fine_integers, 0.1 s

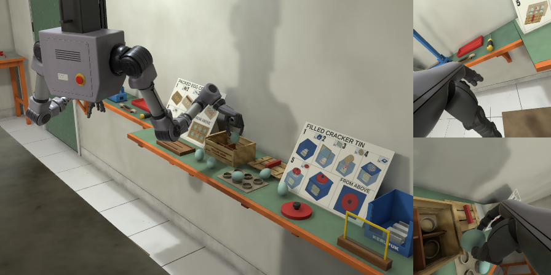R 453 -461 160, -28 -23 -93, 27 -95 15, 18, tips 15 23 124, 22 69 126, 5 44 64, -12 42 56, -27 39 52. L 488 386 113, 0 0 -100, -100 0 0, 96, tips 15 12 123, 26 -105 124, 5 -106 125, -16 -106 122, -40 -102 103. Base. Camera -1447 -1293 956, 83 43 -37, 46 -89 0
45272,-46124,15985,28836,3663,-4688,1819,1464,2342,12448,2247,6936,12551,500,4385,6387,-1165,4162,5625,-2744,3885,5230,48800,38645,11305,-22202,22195,16,9600,1502,1198,12309,2592,-10543,12444,500,-10619,12530,-1612,-10634,12168,-3972,-10202,10318,0,0,0

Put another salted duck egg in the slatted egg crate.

46862,-44845,15484,28870,3505,-4688,338,1659,3506,12224,2167,5945,12259,500,4463,6262,-1162,4237,5578,-2736,3950,5095,48712,38598,11260,-22215,22214,0,9600,1501,1196,12309,2592,-10542,12444,500,-10618,12530,-1612,-10634,12168,-3972,-10202,10319,-2,-1,0
